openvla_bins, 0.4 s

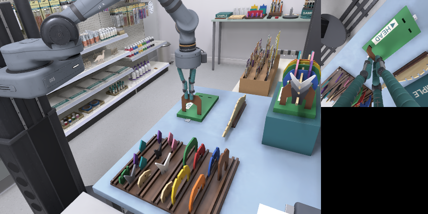R 124 -48 947, 10 86 50, 51 -47 72, 11. Base. Camera 1342, -9 -86 -49

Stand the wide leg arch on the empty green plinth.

128 132 131 127 129 127 0 128 128 128
